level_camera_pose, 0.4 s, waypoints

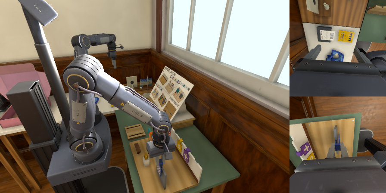R 51 582 436, 0 100 1, -95 1 -30, 16. L -285 396 1291, 0 100 0, 31 0 -95, 110. Base. Camera 719, -2 49 87, 100 3 0
R513646359500600501405501470016 L429599573500600500531500405110 B500500500

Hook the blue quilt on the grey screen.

R514646360500600501405501470012
